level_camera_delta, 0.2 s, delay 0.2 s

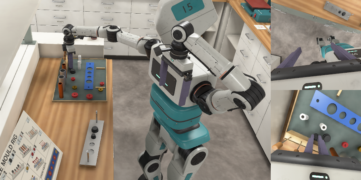R -354 1134 1755, 0 100 0, 39 0 -92, 17. L 192 715 957, 0 100 0, -47 0 88, 128. Base. Camera 1169, 4 60 80, 100 -7 0

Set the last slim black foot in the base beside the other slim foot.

R501465496500499500483 L500500500 B500500500
